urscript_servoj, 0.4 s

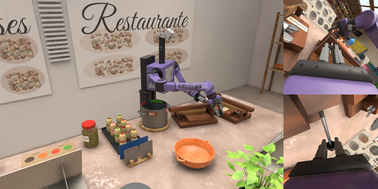R joints 94 57 87 77 55 75 -124, 684 -397 113, 52 -7 -85, 69 62 37, 27. L joints 35 0 120 91 -19 27 70, 535 -227 114, 65 -76 0, -62 -53 58, 18. Torso joints 635. Base. Camera 813 -1721 752, -47 80 -37, 87 49 -3
servoj([1.6472, 0.9901, 1.5204, 1.3489, 0.9668, 1.3138, -2.1679]) # right
rq_move(182) # right
servoj([0.6069, 0.0008, 2.0955, 1.5836, -0.3240, 0.4666, 1.2137]) # left
rq_move(206) # left
set_torso([0.635])
set_base([0.000, 0.000, 0.0000])

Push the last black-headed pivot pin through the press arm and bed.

servoj([1.6544, 1.0132, 1.5125, 1.4157, 0.9436, 1.3257, -2.1256]) # right
rq_move(255) # right
rq_move(255) # left
set_base([0.000, 0.000, 0.0005])
